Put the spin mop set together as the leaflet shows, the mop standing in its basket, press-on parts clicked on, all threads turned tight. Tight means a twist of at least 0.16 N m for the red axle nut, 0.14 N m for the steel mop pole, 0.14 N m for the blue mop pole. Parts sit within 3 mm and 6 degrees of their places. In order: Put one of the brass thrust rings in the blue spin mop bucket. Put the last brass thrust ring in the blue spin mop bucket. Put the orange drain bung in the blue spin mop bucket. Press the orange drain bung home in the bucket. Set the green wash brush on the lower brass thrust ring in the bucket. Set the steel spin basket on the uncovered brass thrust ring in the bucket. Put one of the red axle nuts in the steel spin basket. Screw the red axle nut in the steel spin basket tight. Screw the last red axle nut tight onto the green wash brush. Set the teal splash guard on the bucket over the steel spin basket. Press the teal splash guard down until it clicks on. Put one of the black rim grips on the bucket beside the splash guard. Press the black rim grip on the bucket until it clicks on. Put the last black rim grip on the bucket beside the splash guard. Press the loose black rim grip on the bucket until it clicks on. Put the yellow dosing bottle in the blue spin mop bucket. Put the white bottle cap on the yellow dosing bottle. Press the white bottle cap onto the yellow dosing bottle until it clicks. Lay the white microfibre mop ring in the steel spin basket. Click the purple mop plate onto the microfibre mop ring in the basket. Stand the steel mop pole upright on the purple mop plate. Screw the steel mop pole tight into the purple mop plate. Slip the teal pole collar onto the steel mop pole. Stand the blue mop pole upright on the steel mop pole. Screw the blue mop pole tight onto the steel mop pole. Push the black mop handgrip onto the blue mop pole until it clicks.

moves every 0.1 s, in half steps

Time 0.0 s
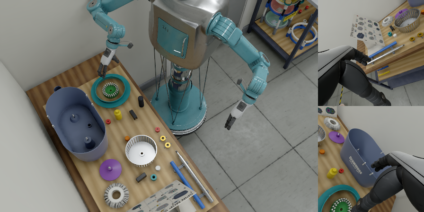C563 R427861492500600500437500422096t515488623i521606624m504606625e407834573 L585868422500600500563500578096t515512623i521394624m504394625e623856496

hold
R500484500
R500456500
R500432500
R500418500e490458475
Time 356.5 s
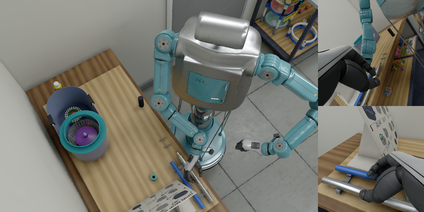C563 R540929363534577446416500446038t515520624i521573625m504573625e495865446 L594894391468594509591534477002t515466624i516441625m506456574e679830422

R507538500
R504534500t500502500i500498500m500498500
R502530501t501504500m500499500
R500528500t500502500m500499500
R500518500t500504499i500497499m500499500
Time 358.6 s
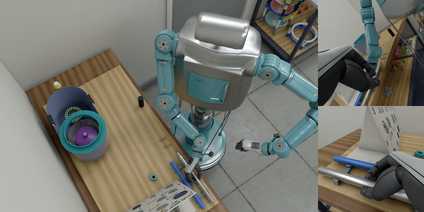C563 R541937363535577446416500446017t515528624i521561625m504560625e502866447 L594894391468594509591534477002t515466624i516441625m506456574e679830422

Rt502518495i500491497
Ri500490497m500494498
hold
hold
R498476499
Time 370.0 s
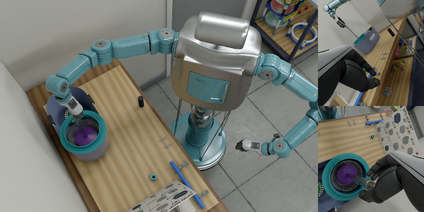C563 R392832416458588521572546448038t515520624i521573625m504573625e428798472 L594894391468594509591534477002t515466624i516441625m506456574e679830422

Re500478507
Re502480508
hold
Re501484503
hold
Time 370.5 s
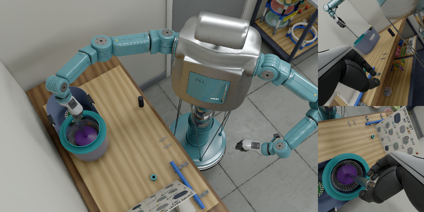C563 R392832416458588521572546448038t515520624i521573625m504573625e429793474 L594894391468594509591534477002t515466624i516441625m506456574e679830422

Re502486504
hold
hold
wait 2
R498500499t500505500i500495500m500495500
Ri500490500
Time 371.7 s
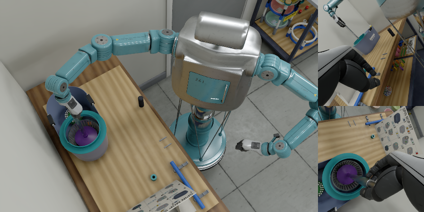C563 R392832416458588521572546448025t515525624i521566626m504565625e429791474 L594894391468594509591534477002t515466624i516441625m506456574e679830422

Rt501512497i500490497
R500500500502504501500t501512497i500489497m500497499
R499502497502520501500i499489497
R498506496502542501500i499488497m500497500
R496506495502574501500t501513496i499487496m500496499
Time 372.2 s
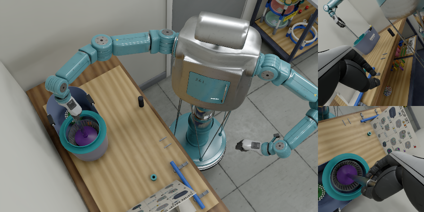C563 R392832416462588527563546438020t515529623i521564625m504564624e429791473 L595894391468594509591534477002t515466624i516441625m506456574e679830422

R492506495502600501500t502516496i499486496m500496499
R489506495502614501500t502519495i499485495m500495499
R489506498502618501500t502520494i499484494m500495498e501494506
R490506501502618501500e500492504
R489506502503618502500t502519494m501494498e502492501
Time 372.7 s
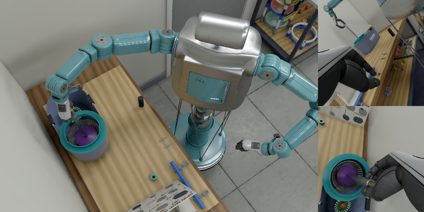C563 R391832415503589546482545413019t515530623i521564625m504564624e429790474 L595894391468594509591534477002t515466624i516441625m506456574e679830422

R488506504504618500500
R491506506503618499500
R493506507503620499500
R494506510502620497500
R497508512502618497500
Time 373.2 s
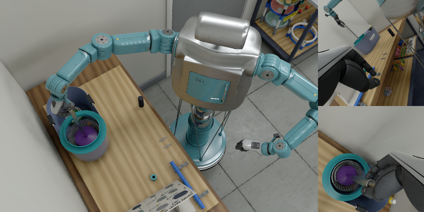C563 R390832416542589519414546476019t515530623i521563625m504564624e429790474 L595894391468594509591534477002t515466624i516441625m506456574e679830422

R500508512502618497500e501496498
R502508511502618497500e503494499
R504508509500618496500e503496499
R505508508500618496500
R507508507498618496500
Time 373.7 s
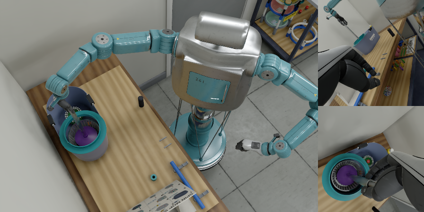C563 R390832417536589472438546564019t515529623i521563625m504564624e429789474 L595894391468594509591534477002t515466624i516441625m506456574e679830422

R508508505498618496500
R510506504498610496500t502515496i499489497m500495499
R506504499498570496500t501505499i500496499m500498500
R501500498497526498500t500499500i500501500m500501500
R499498497t500499500i500501500m500502500
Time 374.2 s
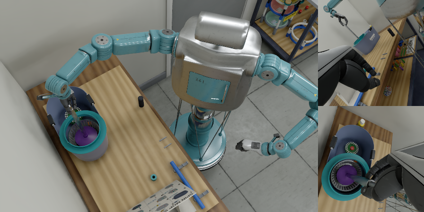C563 R391832417508589455498546589021t515528624i522565625m504564624e429790473 L595894391468594509591534477002t515466624i516441625m506456574e679830422

Rt500498500i500501500m500502500
R501500498498500499500t500498500i500501500m500503500
Rt500494500i500507500m500506500
Rt500492500i500508499m500506500
Rt500494501i499507500m500505501
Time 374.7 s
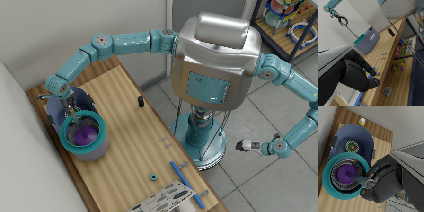C563 R391832417509588454498547588033t515523624i522571625m504570624e429790474 L594894391468594509591534477002t515466624i516441625m506456574e679830422

Rt500498501i500502500
R499500502500490500500
R496500500500452500500i500499500m500501500
R492500497500412500500e503490502
R492500495500392500500
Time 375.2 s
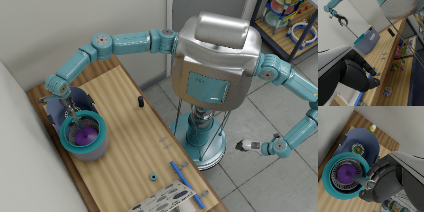C563 R391832417524588459469547583037t515521625i521573625m504573625e429789474 L594894391468594509591534477002t515466624i516441625m506456574e679830422

R493500493500386500500
R495500492500384500500
R496500491500384500500
R499500490500386500500
R502500489500386500500e502498504
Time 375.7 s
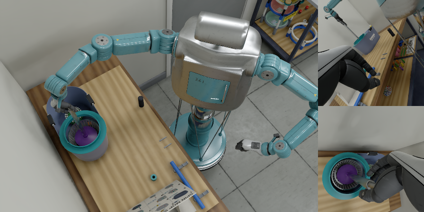C563 R390832416547588501413547514037t515521625i521573625m504573625e429790473 L594894391468594509591534477002t515466624i516441625m506456574e679830422

R504500490498384499500e501498506
R505500492498384499500e499502502
R506502494500386500500e499504502
R508500495500386500500e499506502
R509500496500386500500e499504502
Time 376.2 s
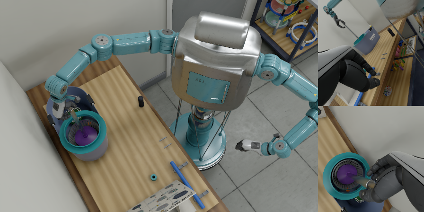C563 R391832416523588542445547431037t515521625i521573625m504573625e429790473 L594894391468594509591534477002t515466624i516441625m506456574e679830422

R510500499500386500500e500502504
R511500502500384500500
R511500502500384500500
R510500504500386500500
R506500506500386500500
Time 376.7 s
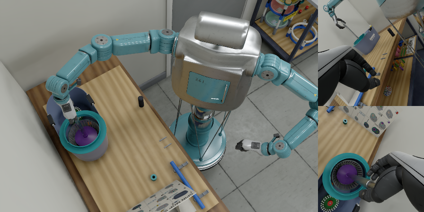C563 R392832416475588540534547418037t515521625i521573625m504573625e429791474 L594894391468594509591534477002t515466624i516441625m506456574e679830422

R505500508500386500500e501500503
R504500509500386500500e501496503
R502500511500384500500
R501500510502384501500
R499500509502386501500
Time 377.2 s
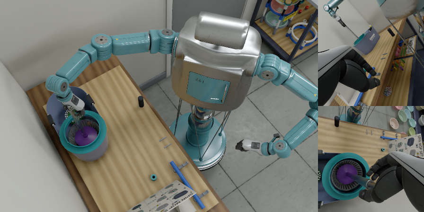C563 R392832417453588497588547490037t515521625i521573625m504573625e429792475 L594894391468594509591534477002t515466624i516441625m506456574e679830422

R497500508500386500500t500505499i500497500m500497500
R495500508500386500500t500506499i500491500m500492500e499496497
R493500507502396501500t500506500i500490500m500490500e501492498
R496500502502436501500i500495500m500495500
Rt500503500i500497500m500496500
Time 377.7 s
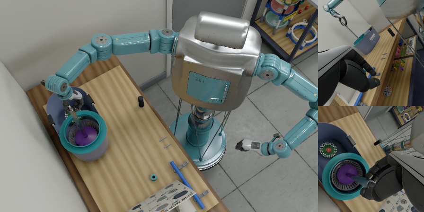C563 R391832417472588462562547562024t515526624i521565626m504565625e429791474 L594894391468594509591534477002t515466624i516441625m506456574e679830422

R500502500500496500500t500503499i500497499m500499500
Rt501510497i499492498m500497499
Rt501515496i499489497m501495498
Rt501514496
Rt501514496i500490497m501494498
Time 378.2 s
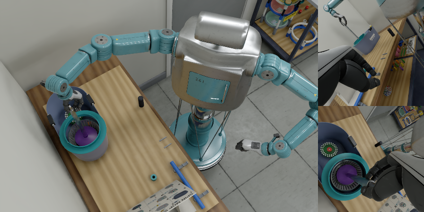C563 R392832417474588461562546564019t516529623i521563625m504564625e429791474 L594894391468594509591534477002t515466624i516441625m506456574e679830422

R499502497499514502500t501514496i500489497m500493498
R499506497499532502500t501516495i499488496m500492497
R503508495499560502500t500514496i499490497m500493498
R503508492499588502500t501517495i499489496
R501506491499606502500t501520494i499488496m501493497
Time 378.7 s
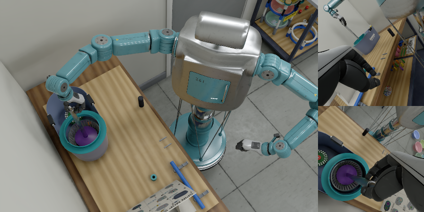C563 R392832417458588479585546525019t516529624i521562625m503563625e429792474 L595894391468594509591534477002t515466624i516441625m506456574e679830422

R499506490499612502500t501521493i499487495e500496504
R498506489499612502500
R496506491502612501500
R494506491502612501500
R491506492501614503500
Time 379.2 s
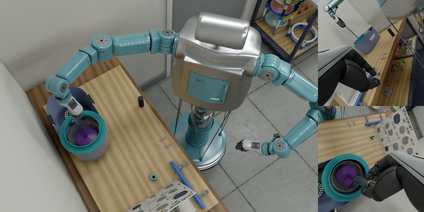C563 R392833416461589525566546441018t515529623i521562625m504564625e429792473 L595894391468594509591534477002t515466624i516441625m506456574e679830422

R490506494501614503500
R489506495502612501500e500494500
R488506497502612501500e500492500
R488508500504612500500e503494499
R490508501503612499500
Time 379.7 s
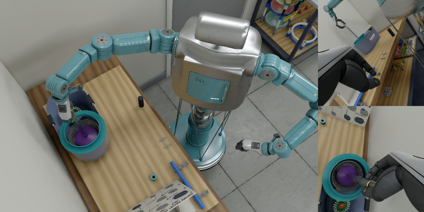C563 R391833415501589546484546412018t515529623i521562625m504564624e429791474 L595894391468594509591534477002t515466624i516441625m506456574e679830422

R489506502503612499500
R489506507503612499500
R490508508504612498500
R494508510504612498500e502494497
R496508510504612498500e502494497
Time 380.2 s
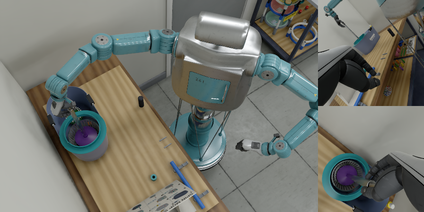C563 R390833416540589523417546468018t515529623i521562625m504564624e429790474 L595894391468594509591534477002t515466624i516441625m506456574e679830422

R498506511502614497500e501496498
R498508511500614496500e501498498
R500508512500612496500
R502508511500612496500
R506508509499612497500
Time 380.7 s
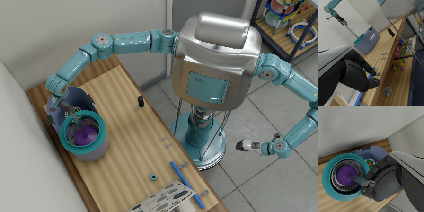C563 R390833417540589477430546555019t515529623i521562625m504564624e429789474 L595894391468594509591534477002t515466624i516441625m506456574e679830422

R507508507499612497500
R508508505498612496500
R510508504498612496500t501519494i499488496e499500502
R506504502498584496500t500509498i500494498m500496499
R503500499498540499500t501500500i500501500m500501500
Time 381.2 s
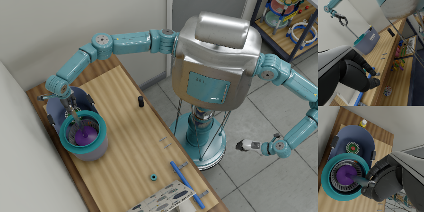C563 R391833417509589455497546589019t515529624i521562625m503564625e429790474 L595894391468594509591534477002t515466624i516441625m506456574e679830422

R499498497t500499500
Rt500498500i500502500m500502500
Rt500498500i500502500m500503500
Rt500497500i500503500m500504500
R500500500498500499500t500494500i500508500m500507500
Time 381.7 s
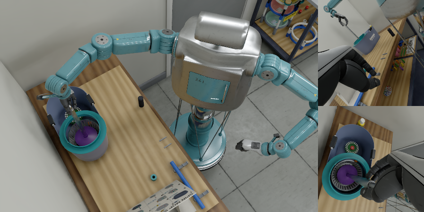C563 R391833417508588454499546589026t515525624i521566625m503568624e429790474 L594894391468594509591534477002t515466624i516441625m506456574e679830422

hold
Rt500495501m501504501
R502500501500498500500t500498501i500503501
R498500499500468500500
R494500498500424500500
